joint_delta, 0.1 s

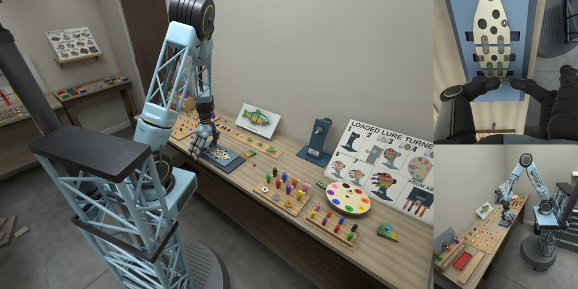R joints 22 29 27 132 -33 26 -124, 521 4 41, -3 -3 -100, -91 41 1, 19, tips 0 -23 158, 30 113 167, 0 19 160, -30 112 167. Torso joints 525. Base. Camera -332 -458 773, 73 35 -59, 40 -92 -4

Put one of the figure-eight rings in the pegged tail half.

R495505496498496497505497t500501499i500503497m500498498r500504497
